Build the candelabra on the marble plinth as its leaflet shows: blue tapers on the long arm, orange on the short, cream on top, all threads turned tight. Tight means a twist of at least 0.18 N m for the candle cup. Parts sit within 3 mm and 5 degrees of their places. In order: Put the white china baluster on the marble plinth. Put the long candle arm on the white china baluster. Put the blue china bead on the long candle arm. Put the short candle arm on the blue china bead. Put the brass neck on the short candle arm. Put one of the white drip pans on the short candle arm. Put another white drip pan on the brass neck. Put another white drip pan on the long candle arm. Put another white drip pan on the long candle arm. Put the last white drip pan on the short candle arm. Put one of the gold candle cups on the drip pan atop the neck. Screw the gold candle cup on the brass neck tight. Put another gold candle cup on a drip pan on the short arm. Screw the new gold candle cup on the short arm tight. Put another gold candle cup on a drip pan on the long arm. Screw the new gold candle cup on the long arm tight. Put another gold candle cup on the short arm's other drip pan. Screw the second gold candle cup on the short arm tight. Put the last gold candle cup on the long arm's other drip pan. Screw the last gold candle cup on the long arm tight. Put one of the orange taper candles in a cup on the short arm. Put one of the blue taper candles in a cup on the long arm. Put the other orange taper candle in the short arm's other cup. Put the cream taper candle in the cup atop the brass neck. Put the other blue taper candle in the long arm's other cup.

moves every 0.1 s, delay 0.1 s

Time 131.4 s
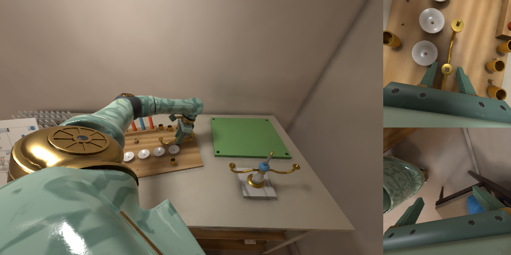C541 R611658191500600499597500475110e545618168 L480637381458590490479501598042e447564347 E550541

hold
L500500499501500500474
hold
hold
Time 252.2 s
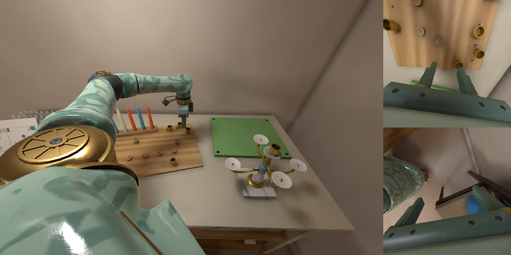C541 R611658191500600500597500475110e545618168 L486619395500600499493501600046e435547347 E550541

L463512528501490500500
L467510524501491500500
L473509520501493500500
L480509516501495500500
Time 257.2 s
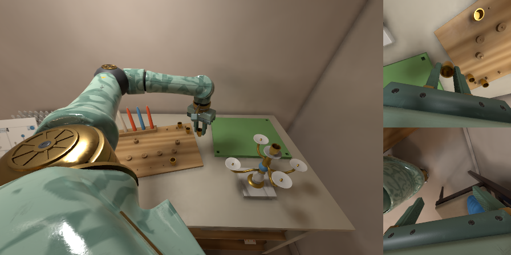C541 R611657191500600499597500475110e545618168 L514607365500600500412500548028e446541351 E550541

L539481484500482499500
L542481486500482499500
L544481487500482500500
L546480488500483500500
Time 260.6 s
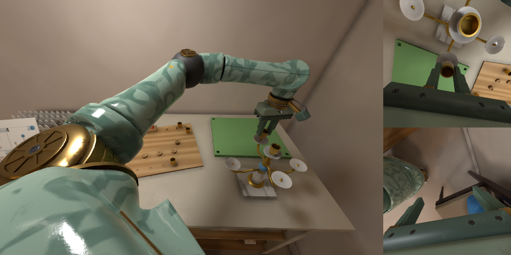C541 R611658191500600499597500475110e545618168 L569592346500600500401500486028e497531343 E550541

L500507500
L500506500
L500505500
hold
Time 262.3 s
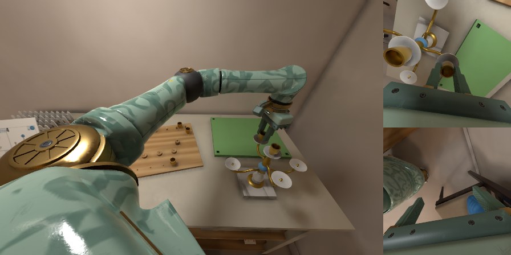C541 R611658191500600500597500475110e545618168 L569595347500600501488499599028e497543344 E550541

L498502499499556500500
L498502500499556500500
L498502500499556500500
L499502500499556500500
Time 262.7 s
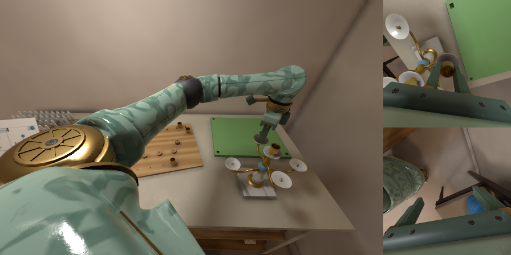C541 R611658191500600500597500475110e545618168 L569595346500600501573499568028e497549343 E550541

L499502500499556501500
L499502501499556501500
L499502501499556500500
L499502501499556500500
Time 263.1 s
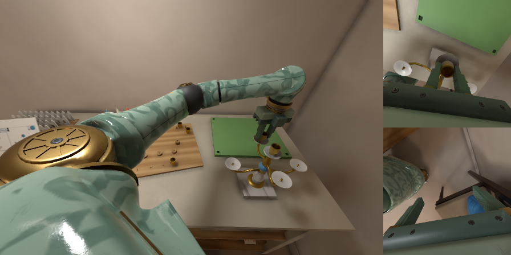C541 R611658191500600500597500475110e545618168 L569595346500600500600500492028e498554342 E550541

L499502501499556500500
L500503501499556500500
L500503501499556500500
L500503501499556500500
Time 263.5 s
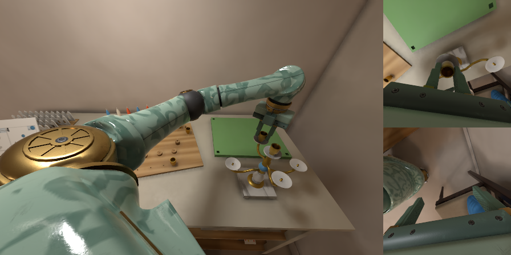C541 R611657191500600500597500475110e545618168 L569595346500600500561500421028e500559341 E550541

L500503500499556500500
L501503500499552500500
L501503500499533500500
hold
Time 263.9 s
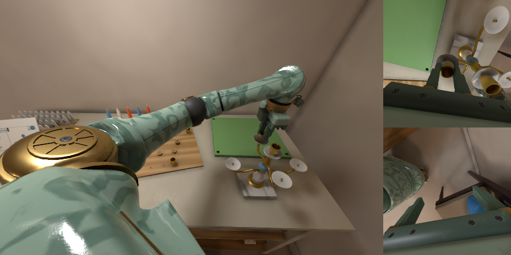C541 R611657191500600500597500475110e545618168 L569595347500600500495500400028e501562339 E550541

hold
hold
L501503500499501500510
hold
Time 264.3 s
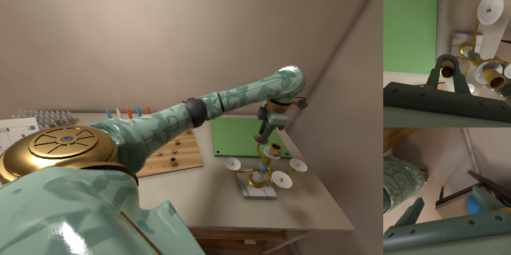C541 R611657191500600500597500475110e545618168 L569595347500600500484500401030e501562339 E550541

hold
hold
L499499499500487500500
L499499499501465500500
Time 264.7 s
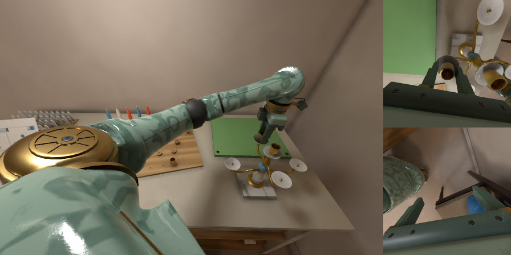C541 R611657191500600500597500475110e545618168 L569596346499600500491500400038e501562338 E550541

L499499500501450500500
L500499500500445500500
L500499500500445500500
L499499500501445500500
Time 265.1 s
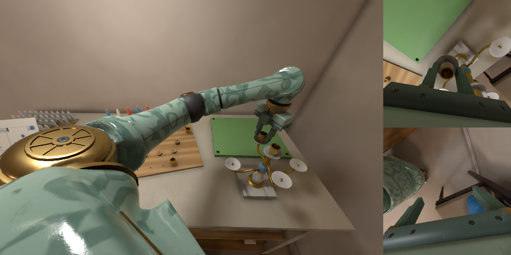C541 R611657191500600499597500475110e545618168 L569596346500600500564500424038e499557341 E550541

L499499500501445500500e498492503
L500499499500445500500
L500500499500445500500
L499500500500445501500
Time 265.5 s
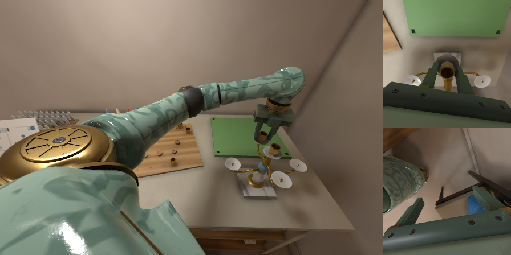C541 R611658191500600499597500475110e545618168 L569596346500600500600500496038e498553342 E550541

L500499501500445500500
L500499500500445500500
L499499499500445501500
L500499500500445501500
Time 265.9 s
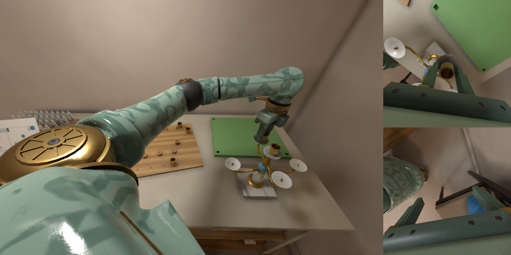C541 R611658191500600499597500475110e545618168 L569596346500600500577500564038e497549343 E550541

L500499500501445500500
L499500500501445500500
L499499500500445500500
L500499500500445500500
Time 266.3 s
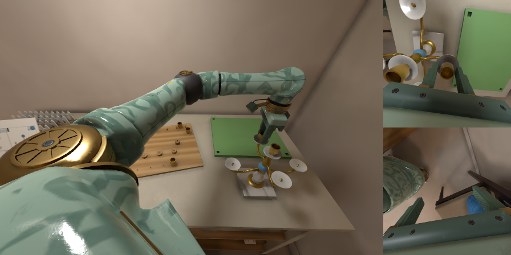C541 R611658191500600499597500475110e545618168 L569596346500600500494500600038e497543344 E550541

L500499500500445501500
L499499500500445501500
L499500499500445500500
L500500500501445500500
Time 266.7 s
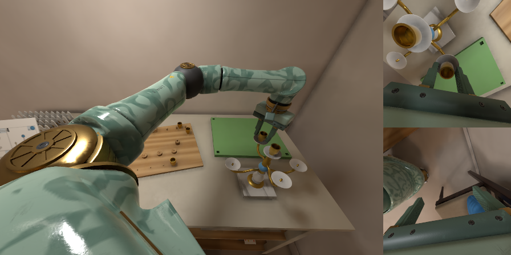C541 R611658191500600499597500475110e545618168 L569596346500600500422500563038e497538344 E550541

L500499500501445500500
L500499499500445500500
L499499500500457500500
L499499500500480500500
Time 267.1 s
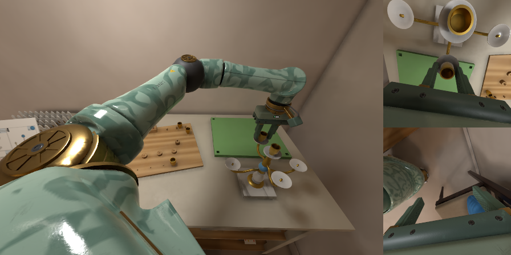C541 R611658191500600499597500475110e545618168 L569596347500600500400500492038e497533343 E550541

L500500499500495500500
hold
L500499500
L499499500500501500480
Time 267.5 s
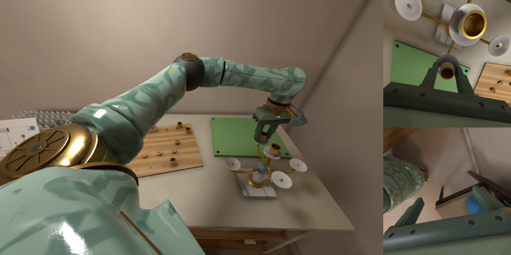C541 R611658191500600499597500475110e545618168 L569596346500600500401500487038e497533343 E550541

hold
hold
hold
L500500500500512500500
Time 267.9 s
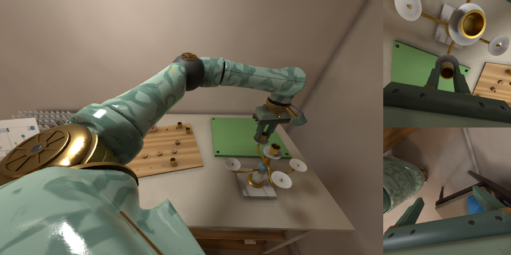C541 R611658191500600499597500475110e545618168 L569596346500600500401500488027e497533343 E550541

L500500500500534500500
L500500500500550499500
L500500500499555499500
L499500500499555499500
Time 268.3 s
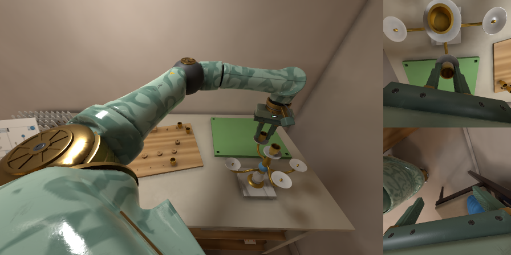C541 R611658191500600499597500475110e545618168 L569596347500600500409500541027e497536344 E550541

L499500499499555500500
L499500499499555500500
L499500499499555500500
L499500500499555500500
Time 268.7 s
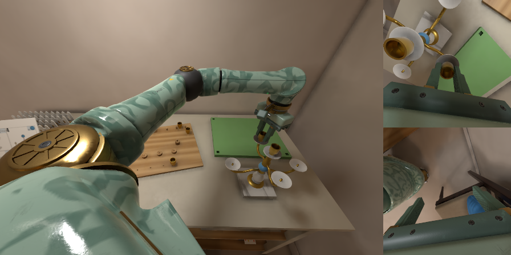C541 R611658191500600499597500475110e545618168 L569596346500600501469499595027e497541344 E550541

L499500500498555500500
L499500500498555500500
L499500500499555500500
L499500500499555500500
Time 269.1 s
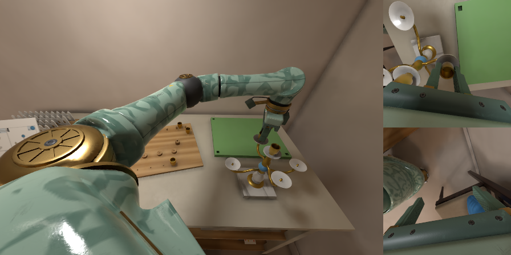C541 R611658191500600500597500475110e545618168 L569596347500600501549499587027e497547344 E550541

L499500500498555500500
L499500500498555500500
L499500500499555500500
L500500500499556500500
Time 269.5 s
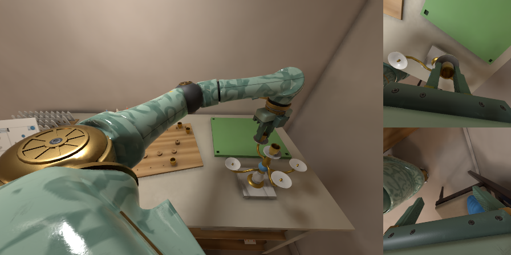C541 R611658191500600500597500475110e545618168 L569596347500600501599500512027e497553343 E550541

L500500500499556500500
L500500500499555500500
L500500500499555500500
L500500500499555500500
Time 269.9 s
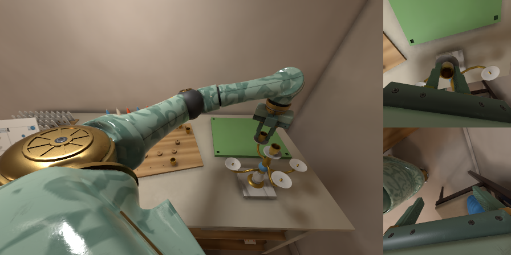C541 R611658191500600500597500475110e545618168 L569596347500600501582500443027e498556342 E550541

L500500500499555500500
L500500500499555500500
L500500500499555500500
L500500500499543501500
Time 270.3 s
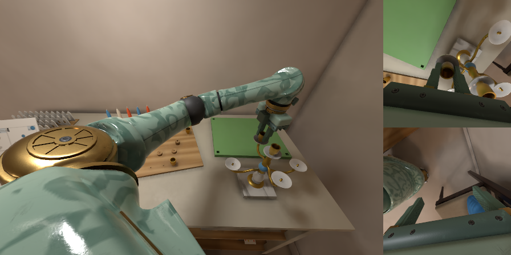C541 R611658191500600500597500475110e545618168 L569596347500600501503501400027e500562339 E550541

L500500499499521501500
hold
hold
L500500499499500501511
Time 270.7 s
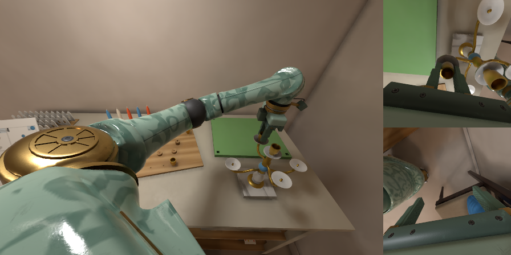C541 R611658191500600499597500475110e545618168 L569596347500600501484501401027e500563339 E550541

hold
L500500500500496500500
L500500500500477500500
L499500500500456501500e498493503
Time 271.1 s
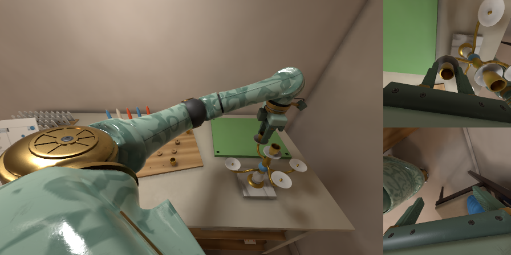C541 R611658191500600499597500475110e545618168 L569596346500600500498500400038e500562339 E550541

L499499500500446500500
L500499500501444500500
L500499500501444501500
L499499500500445500500
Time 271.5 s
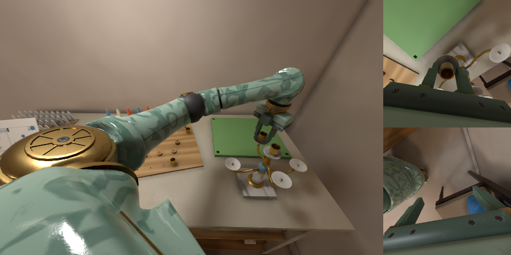C541 R611658191500600499597500475110e545618168 L569596346500600500565500424038e499559340 E550541

L499499500500445500500
L499499499500445500500
L500499499500445500500
L500499500500445500500
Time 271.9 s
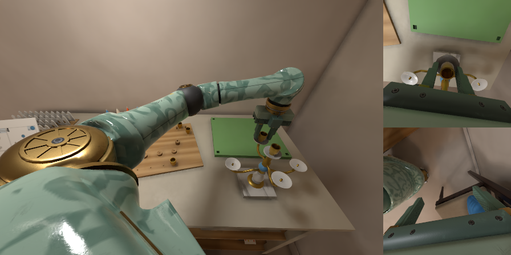C541 R611658191500600499597500475110e545618168 L569596346500600500600500507038e497552343 E550541

L500500500500444501500
L500500500500444501500
L500499500501445500500
L499499500501445500500
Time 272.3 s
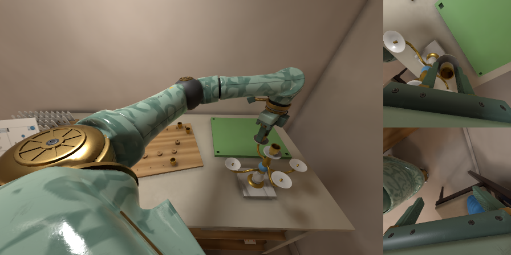C541 R611658191500600499597500475110e545618168 L569596347500600500561500579038e497547343 E550541

L499499499500445500500
L500499500500445500500
L500499500500444501500
L499499500500444501500
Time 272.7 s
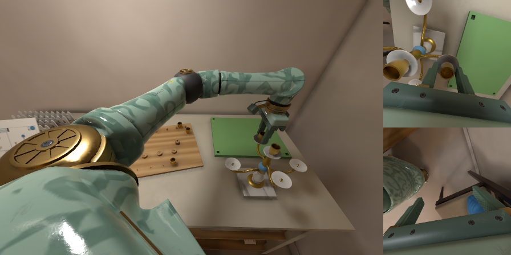C541 R611658191500600499597500475110e545618168 L569596346500600500482500598038e497542344 E550541

L499499500500445500500
L499499500500445500500
L500499499500445500500
L500499499501445500500
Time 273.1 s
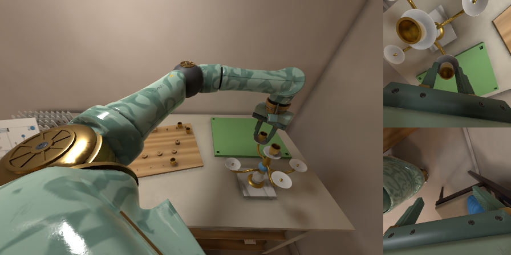C541 R611658191500600499597500475110e545618168 L569596346500600500415500553038e497537344 E550541

L500500500501445500500
L500500500500448500500
L500499500500468500500
L499499500500489500500
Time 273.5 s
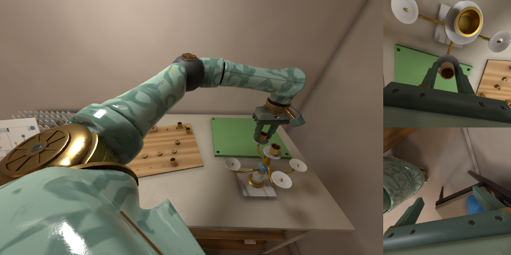C541 R611658191500600499597500475110e545618168 L569596347500600500401500489038e497534343 E550541

hold
hold
L500500499500500500479
hold
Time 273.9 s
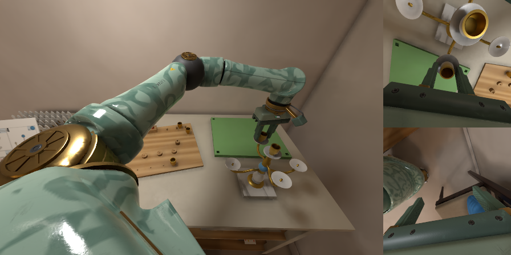C541 R611658191500600499597500475110e545618168 L569596347500600500401500485038e497533343 E550541

hold
hold
L500499500500504500500
L500499500500524500500
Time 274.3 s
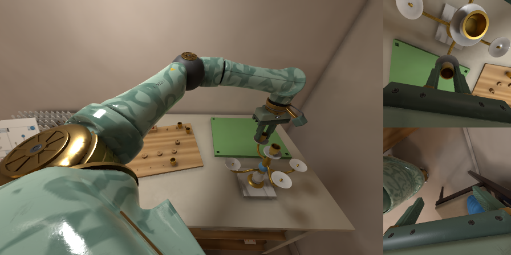C541 R611658191500600499597500475110e545618168 L569596346500600500401500487028e497533343 E550541

L500499500500544500500
L500499500499553500500
L499499500499555500500
L499499500499555500500
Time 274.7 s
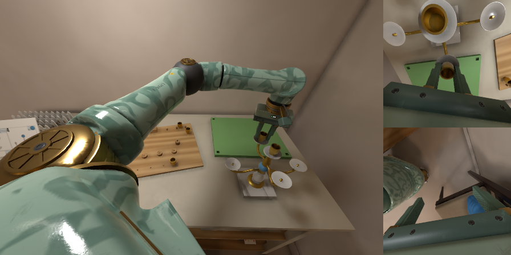C541 R611658191500600499597500475110e545618168 L569596346500600500418500557028e497538344 E550541

L499500499499555500500
L499500499499556499500
L499500499499556499500
L499500500499555500500
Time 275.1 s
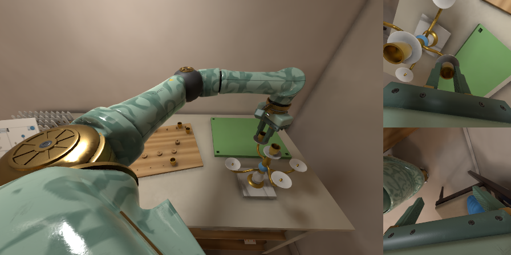C541 R611658191500600499597500475110e545618168 L569596346500600500488500599028e497543344 E550541

L499500500499555500500
L499500500499555500500
L499500500499555500500
L499500500499555500500
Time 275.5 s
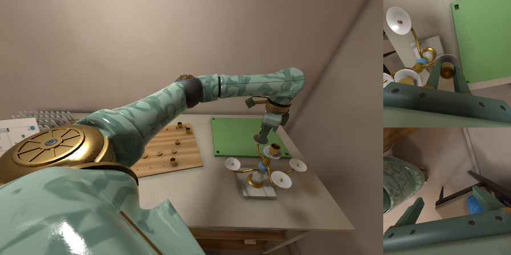C541 R611658191500600500597500475110e545618168 L569596347500600501556499583028e497547344 E550541

L499500500499555500500
L499500500498556500500
L500500500499556500500
L500500500499555500500
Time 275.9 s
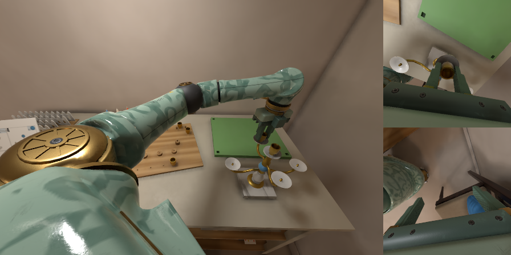C541 R611658191500600500597500475110e545618168 L569596346500600500600500503028e498553342 E550541

L500500500499555500500
L500500500499556500500
L500500500499555500500
L500500500499555500500
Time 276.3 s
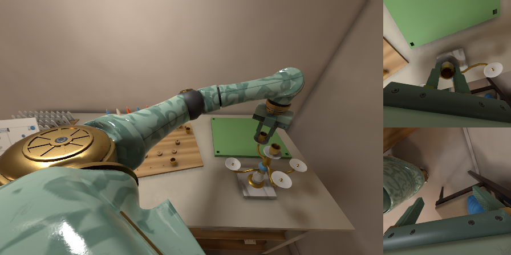C541 R611658191500600500597500475110e545618168 L569596347500600500570500428028e499557341 E550541

L500500500499556499500
L500500500499556499500
L500500500499551499500
L500500499499532499500
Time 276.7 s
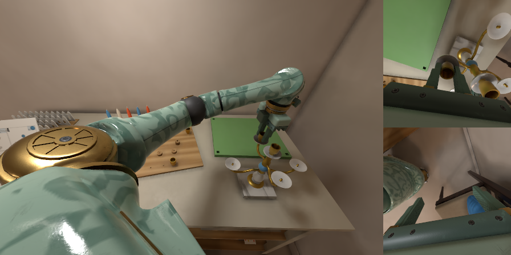C541 R611658191500600500597500475110e545618168 L569596347499600500495500400028e500562339 E550541

hold
hold
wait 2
L500500499499500500510
hold
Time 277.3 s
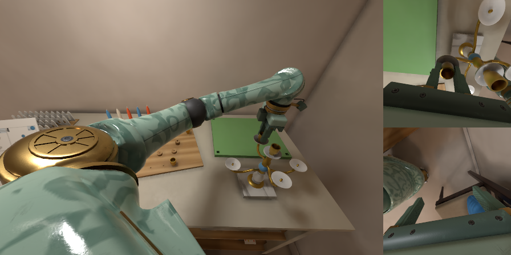C541 R611658191500600499597500475110e545618168 L569596347500600500486500401028e500562339 E550541

hold
hold
L500499500500496500500
L500499500500477500500e499499501
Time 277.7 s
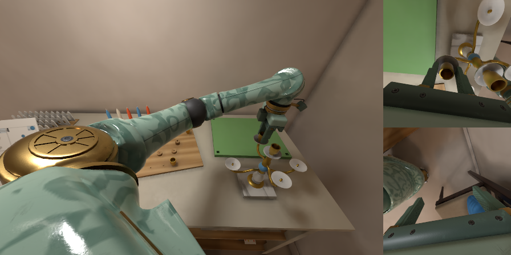C541 R611658191500600499597500475110e545618168 L569596346500600500486500401038e500562339 E550541

L499500500501456500500
L499500500501446500500
L500499501501445500500
L500499500500445500500
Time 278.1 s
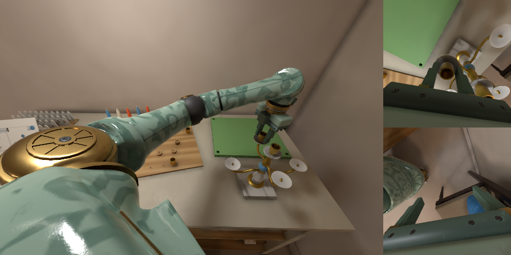C541 R611658191500600499597500475110e545618168 L569596346500600500549500413038e499558340 E550541

L499499500500445500500
L499499500500445500500
L500499499500445500500
L500499499500444501500
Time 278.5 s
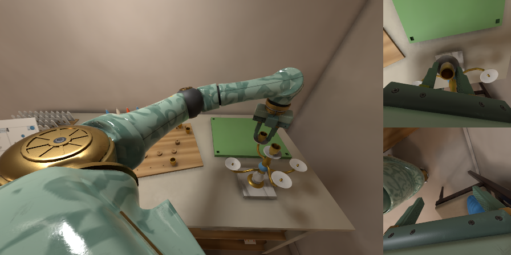C541 R611658191500600499597500475110e545618168 L569596346500600500597500477038e498553342 E550541

L500499500500444501500
L500499500501445500500
L499500500501445500500
L499499500500445500500
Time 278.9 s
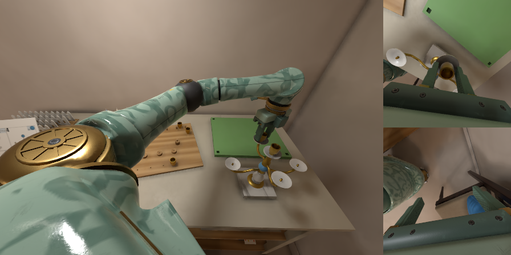C541 R611658191500600499597500475110e545618168 L569596346500600500588500548038e497549343 E550541

L500499500500445500500
L500499499500445501500
L500499499500444501500
L500499500500444500500
